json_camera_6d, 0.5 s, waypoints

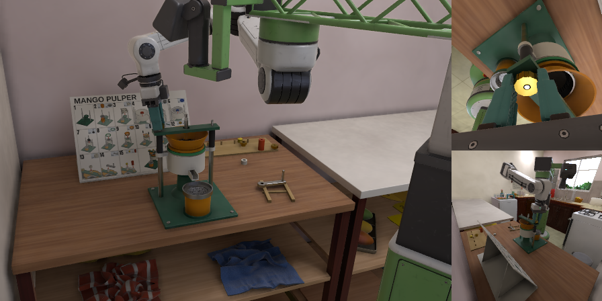R -204 -80 1284, 12 92 38, 5 -39 92, 28. Base. Camera 703, 4 -92 -40
{"arm": {"position": [-0.204, -0.080, 1.284], "rotation": [-0.991, 0.094, 0.091, 0.048, -0.392, 0.919], "gripper": 0.028}, "base": [0.000, 0.000, 0.000]}

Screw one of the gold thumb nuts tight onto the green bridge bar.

{"arm": {"position": [-0.203, -0.081, 1.288], "rotation": [-0.366, -0.235, 0.900, 0.930, -0.106, 0.351], "gripper": 0.000}, "base": [0.000, 0.000, 0.001]}
